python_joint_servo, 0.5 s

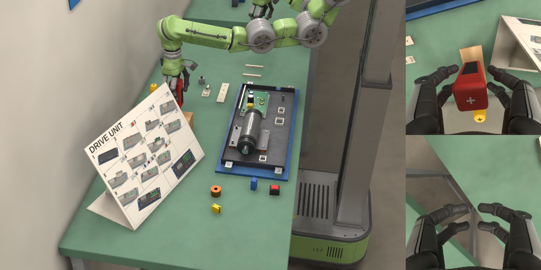R joints 34 -21 57 79 116 152 23, 378 -399 120, 0 0 -100, 52 86 0, 14, tips 19 -15 131, 18 15 131, -18 15 130, -18 -15 131. L joints 17 24 50 32 129 135 9, 596 353 177, -3 0 -100, 24 97 0, 52, tips 19 33 146, 18 -35 146, -18 -33 147, -18 35 147. Torso joints 816. Base. Camera 145 1951 1246, 17 -78 -61, -98 -20 -2
right.servo_j([0.599, -0.374, 0.987, 1.382, 2.032, 2.653, 0.407])
right.gripper.move(0.014)
right.move_thumb(0.019, -0.015, 0.131)
right.move_index(0.018, 0.015, 0.131)
right.move_middle(-0.018, 0.015, 0.130)
right.move_ring(-0.018, -0.015, 0.131)
left.servo_j([0.289, 0.413, 0.866, 0.556, 2.248, 2.363, 0.156])
left.gripper.move(0.052)
left.move_thumb(0.019, 0.033, 0.146)
left.move_index(0.018, -0.035, 0.146)
left.move_middle(-0.018, -0.033, 0.147)
left.move_ring(-0.018, 0.035, 0.147)
torso.move(0.816)
base.move(0.000, 0.000, 0.000)

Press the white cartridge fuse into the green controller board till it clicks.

right.gripper.move(0.015)
right.move_index(0.018, 0.016, 0.131)
right.move_middle(-0.018, 0.016, 0.131)
right.move_ring(-0.018, -0.016, 0.131)
left.servo_j([0.289, 0.412, 0.909, 0.538, 2.217, 2.406, 0.125])
left.gripper.move(0.051)
left.move_thumb(0.019, 0.034, 0.147)
left.move_index(0.018, -0.034, 0.146)
left.move_middle(-0.018, -0.033, 0.146)
left.move_ring(-0.018, 0.033, 0.147)
